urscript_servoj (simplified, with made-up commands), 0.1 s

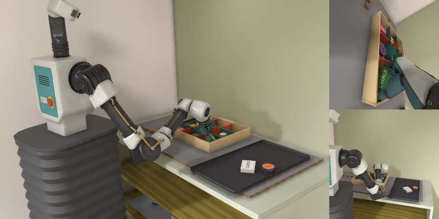R joints 13 27 105 41 -75 -50, 512 -326 47, 29 -23 -93, 63 78 0, 54, tips 14 1 125, 15 96 126, 6 45 62, -10 43 56, -22 42 51. Torso joints 429. Base. Camera -748 -1301 689, 68 68 -29, 69 -72 -6
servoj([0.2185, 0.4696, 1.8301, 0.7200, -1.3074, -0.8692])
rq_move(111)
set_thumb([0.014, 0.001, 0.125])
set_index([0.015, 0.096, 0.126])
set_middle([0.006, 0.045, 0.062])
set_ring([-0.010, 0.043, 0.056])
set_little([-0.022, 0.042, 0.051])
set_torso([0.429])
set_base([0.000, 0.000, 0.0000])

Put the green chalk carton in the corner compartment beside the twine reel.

servoj([0.2197, 0.4719, 1.8226, 0.7266, -1.3074, -0.8711])
rq_move(120)
set_thumb([0.014, 0.002, 0.125])
set_index([0.015, 0.095, 0.126])
set_ring([-0.011, 0.042, 0.056])
set_little([-0.021, 0.042, 0.051])
set_base([0.000, 0.000, 0.0001])
